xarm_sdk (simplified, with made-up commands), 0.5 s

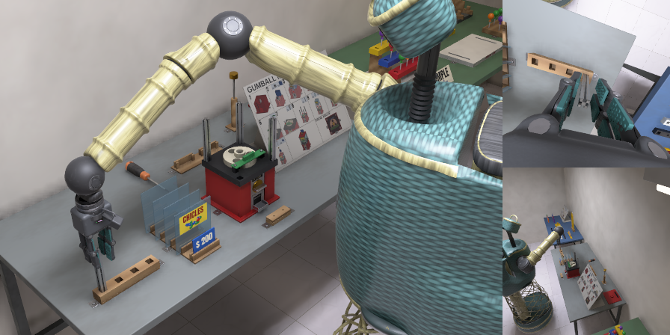R 704 290 156, 0 -1 -100, 31 95 -1, 28. Base. Camera -139 1202 1191, 36 -75 -55, -90 -43 0
arm.set_servo_cartesian([704.1, 290.2, 156.1, -179.4, 0.3, 161.7])
arm.set_gripper_position(214)
base.move(0.0, 0.0, 0.0)

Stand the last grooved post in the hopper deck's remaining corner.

arm.set_servo_cartesian([704.0, 289.6, 152.4, -179.8, -0.1, 161.7])
arm.set_gripper_position(1)
base.move(0.1, 0.0, 0.0)
